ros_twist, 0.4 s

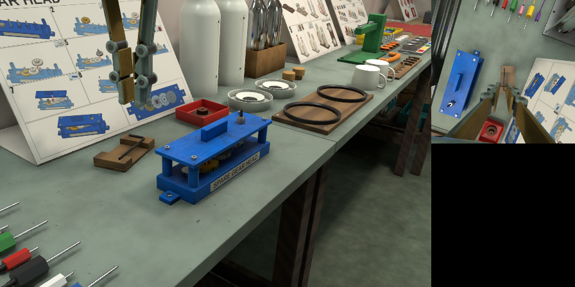R 956 342 125, -1 0 -100, 97 23 -1, 18. Base. Camera 464 774 331, 53 -73 -42, -80 -60 4

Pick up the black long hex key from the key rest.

twist: {linear: {x: 0.004, y: -0.001, z: -0.106}, angular: {x: 0.01, y: -0.01, z: 0.18}}
gripper: {position: 0.018}
cmd_vel: {linear: {x: 0.000, y: 0.000}, angular: {z: 0.000}}
